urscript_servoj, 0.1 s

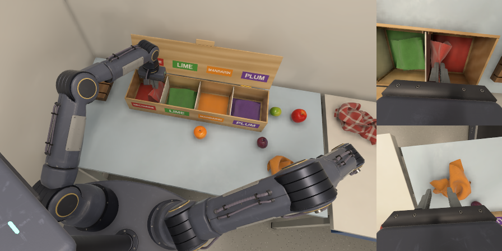R joints 50 31 -8 76 -8 56 -52, 331 -637 123, 0 0 -100, 1 100 0, 40. L joints -13 66 4 51 -25 70 24, 631 61 119, 0 0 -100, 1 100 0, 3. Torso joints 567. Base. Camera 40 -208 1003, 42 8 -90, 18 -98 0
servoj([0.8786, 0.5495, -0.1399, 1.3290, -0.1428, 0.9724, -0.9155]) # right
rq_move(163) # right
servoj([-0.2196, 1.1549, 0.0749, 0.8877, -0.4323, 1.2232, 0.4170]) # left
rq_move(248) # left
set_torso([0.567])
set_base([0.000, 0.000, 0.0000])

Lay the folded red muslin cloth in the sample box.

servoj([-0.2006, 1.1488, 0.0719, 0.9033, -0.4340, 1.2091, 0.4022]) # left
rq_move(255) # left
